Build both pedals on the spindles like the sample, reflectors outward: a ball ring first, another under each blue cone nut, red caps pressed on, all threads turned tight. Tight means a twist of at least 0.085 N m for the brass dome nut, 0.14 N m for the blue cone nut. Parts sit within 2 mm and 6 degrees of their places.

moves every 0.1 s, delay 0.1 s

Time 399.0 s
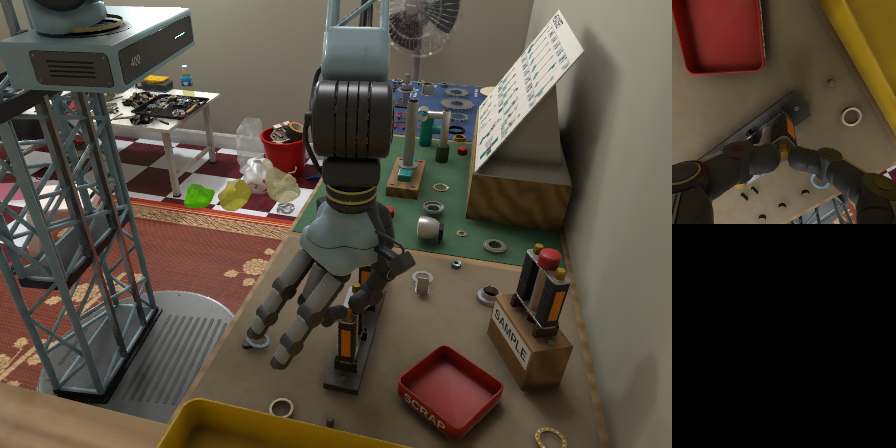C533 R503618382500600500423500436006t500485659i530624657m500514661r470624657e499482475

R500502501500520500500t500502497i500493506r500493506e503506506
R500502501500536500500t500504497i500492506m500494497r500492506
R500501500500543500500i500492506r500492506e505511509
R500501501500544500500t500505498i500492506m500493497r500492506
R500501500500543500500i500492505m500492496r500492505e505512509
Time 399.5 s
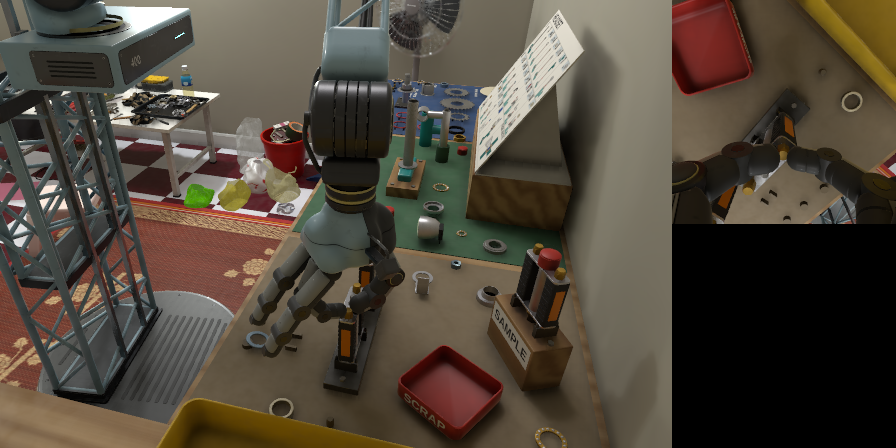C533 R503618382500600500405500468005t500484658i530616664m500513660r470616664e501484477

R500501501500543500500i500492505r500492505
R500502501500542500500i500492505r500492505
R500502501500542500500i500492505r500492505e503508507
R501502501500542500500i500492504r500492504
R501502501500541500500i500491504r500491504e504511509
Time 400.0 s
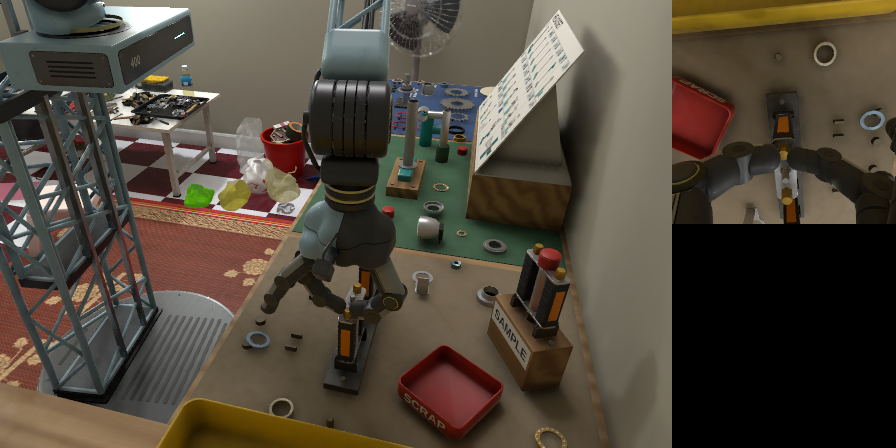C533 R503617382500600500411500545005t500484658i530604671m500513660r470604671e503490481

R501502501500541500500
R500502501500542500500
R501502501500542500500e502507504
R501502501500538500500t500504498i500499501m500493497r500499501
R501502500500510500500t500502499m500497499e501503502
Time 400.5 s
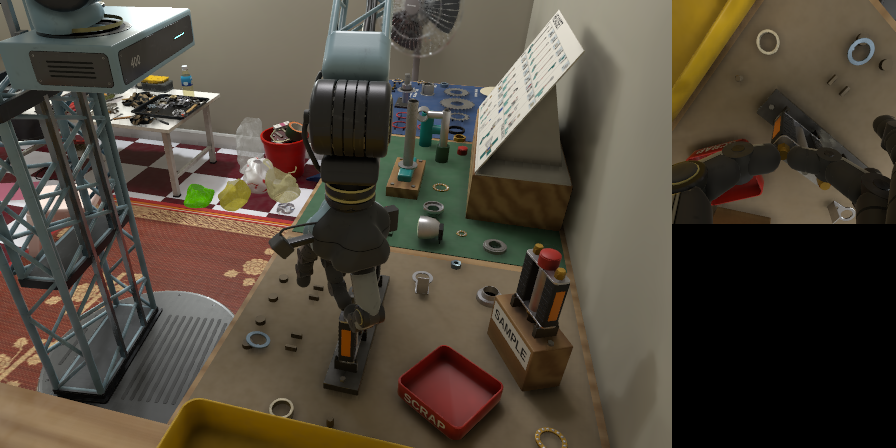C533 R503617382500600500467500595005t500484658i530596675m500513660r470596675e504495484

R500502500500479500500t500499500i500501500m500501500r500501500
R500502500500461500500e498493497
R500501500500457500500t500499500m500502500
R499501500500457500500t500498500e497490496
R499501499500458500500t500497500i500502499m500503500r500502499
